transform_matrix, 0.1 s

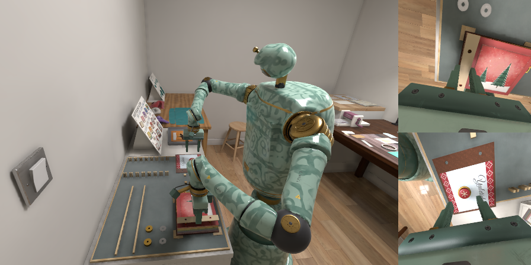R 387 -228 891, 0 0 -100, 100 0 0, 54. L 413 242 881, -2 0 -100, 0 -100 0, 23. Base. Camera 504 763 1462, -13 -90 -42, -99 12 5
right matrix: 0.002 1.000 0.002 0.387 1.000 -0.002 -0.001 -0.228 -0.001 0.002 -1.000 0.891; gripper: 0.054
left matrix: 1.000 -0.002 -0.022 0.413 -0.002 -1.000 -0.001 0.242 -0.022 0.001 -1.000 0.881; gripper: 0.023
base: 0.000 0.000 0.000

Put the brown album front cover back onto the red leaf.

right matrix: 0.002 1.000 0.002 0.387 1.000 -0.002 0.000 -0.228 0.000 0.002 -1.000 0.891
left matrix: 1.000 -0.002 -0.022 0.414 -0.002 -1.000 -0.001 0.243 -0.022 0.001 -1.000 0.879; gripper: 0.000
